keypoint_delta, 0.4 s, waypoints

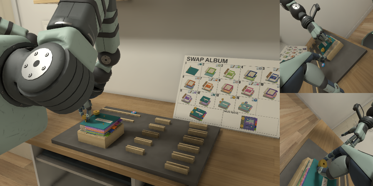R -211 358 789, -1 100 0, -74 -1 68, 10, tips 13 24 104, 13 55 105, 6 37 53, -8 36 47. L -315 330 919, 1 100 0, -88 1 47, 81, tips 13 11 103, 20 -89 104, 5 -89 105, -8 -34 55. Base. Camera 470, -1 33 94, 100 3 0

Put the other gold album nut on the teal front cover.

R500510500492500506507500493t501511497i502489497m500500500r500500500 L500500500t500500500i500500500m500499500r500500500 B500500500
